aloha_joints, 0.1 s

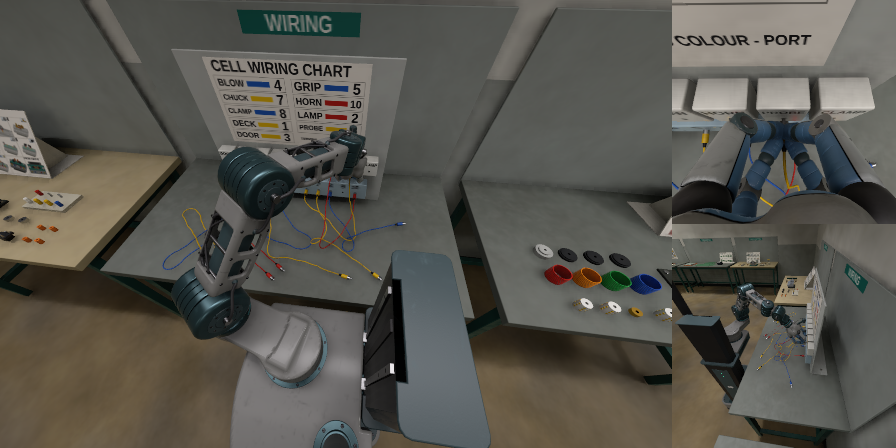R joints 15 112 33 79 -26 33 120, -24 -581 209, 0 -62 -78, -70 56 -44, 6, tips 0 -10 154, 7 0 154, 0 15 156, -15 0 156. Torso joints 591. Base. Head -83 52. Camera -51 89 736, 7 -62 -78, -99 -12 0
[0.270, 1.949, 0.577, 1.373, -0.459, 0.572, 2.096, 0.04, 0.000, -0.010, 0.154, 0.007, 0.000, 0.154, 0.000, 0.015, 0.156, -0.015, 0.000, 0.156, 0.591, 0.000, 0.000, 0.000, -1.450, 0.902]

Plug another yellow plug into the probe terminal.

[0.287, 1.923, 0.589, 1.350, -0.458, 0.570, 2.105, 0.00, 0.000, 0.006, 0.144, -0.018, 0.000, 0.134, 0.000, -0.016, 0.135, 0.016, 0.000, 0.135, 0.591, 0.000, 0.000, 0.000, -1.450, 0.901]
